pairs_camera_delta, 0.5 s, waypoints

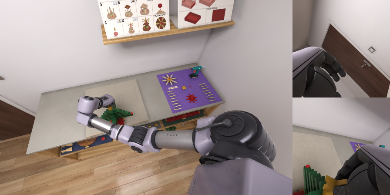R -256 52 789, -1 53 85, 46 -75 47, 4, tips 15 35 123, 21 53 125, 5 54 125, -12 42 56, -28 39 51. L -422 436 374, -64 16 76, 57 76 32, 42, tips 15 -18 124, 23 -76 125, 5 -75 125, -13 -76 122, -34 -76 109. Base. Head -60 58. Camera 994, 0 -54 -84

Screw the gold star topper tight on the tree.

R: position x=+0 y=+1 z=-1 rotation rx=-0.2 ry=+5.5 rz=+8.0 grip=+2 thumb thumb_x=+0 thumb_y=-1 thumb_z=+0 index index_x=+0 index_y=+1 index_z=+0 middle middle_x=+0 middle_y=+1 middle_z=+0 ring ring_x=+0 ring_y=+0 ring_z=+0 little little_x=+0 little_y=-1 little_z=+0 | L: position x=+0 y=+0 z=+0 rotation rx=+0.0 ry=+0.1 rz=+0.0 grip=-1 thumb thumb_x=+0 thumb_y=+0 thumb_z=+0 index index_x=+0 index_y=+0 index_z=+0 middle middle_x=+0 middle_y=+1 middle_z=+0 ring ring_x=+0 ring_y=+0 ring_z=+0 little little_x=+0 little_y=+0 little_z=+0 | base forward=+0 left=+0 turn_left=+0.0
